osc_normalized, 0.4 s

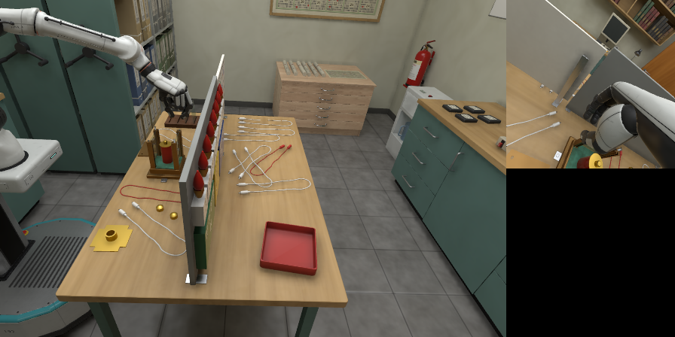R 731 161 220, 5 0 -100, 100 -2 5, 25, tips 21 43 176, 34 89 178, 9 89 178, -14 57 93, -30 55 85. Base. Camera 993 -990 753, 5 82 -57, 100 -2 6

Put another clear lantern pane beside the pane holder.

[0.057, -0.501, -0.121, -0.005, 0.071, 0.010, 0.64, 0.000, 0.000, 0.000, 0.000, 0.000, 0.000, 0.000, 0.000, 0.000, 0.000, 0.000, 0.000, 0.000, 0.000, 0.000, 0.000, 0.000, 0.000]
